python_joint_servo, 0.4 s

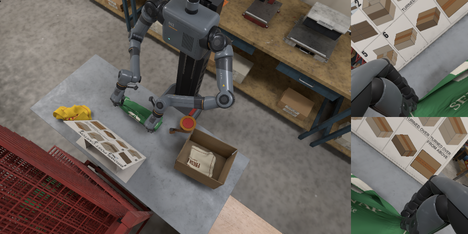R joints 8 30 -35 107 3 -68 48, 540 -166 57, -1 1 -100, 100 -5 -1, 0, tips 16 34 124, 24 49 124, 6 51 124, -13 48 121. L joints 46 50 -80 106 18 -61 84, 555 97 65, -2 1 -100, -100 5 2, 0, tips 15 -38 123, 23 -44 123, 6 -49 125, -13 -48 121. Torso joints 737. Base. Camera 907 447 1299, -37 -19 -91, -58 81 7
right.servo_j([0.133, 0.518, -0.617, 1.865, 0.046, -1.192, 0.841])
right.gripper.move(0.000)
right.move_thumb(0.016, 0.034, 0.124)
right.move_index(0.024, 0.049, 0.124)
right.move_middle(0.006, 0.051, 0.124)
right.move_ring(-0.013, 0.048, 0.121)
left.servo_j([0.804, 0.877, -1.391, 1.858, 0.318, -1.063, 1.463])
left.gripper.move(0.000)
left.move_thumb(0.015, -0.038, 0.123)
left.move_index(0.023, -0.044, 0.123)
left.move_middle(0.006, -0.049, 0.125)
left.move_ring(-0.013, -0.048, 0.121)
torso.move(0.737)
base.move(0.000, 0.000, 0.000)

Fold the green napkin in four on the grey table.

right.servo_j([0.194, 0.489, -0.620, 1.737, 0.060, -1.129, 0.832])
right.move_thumb(0.020, 0.062, 0.113)
right.move_index(0.022, 0.033, 0.117)
right.move_middle(0.006, 0.045, 0.121)
right.move_ring(-0.012, 0.048, 0.121)
left.servo_j([0.816, 0.795, -1.394, 1.690, 0.331, -0.983, 1.428])
left.move_thumb(0.020, -0.061, 0.113)
left.move_index(0.023, -0.033, 0.118)
left.move_middle(0.006, -0.040, 0.121)
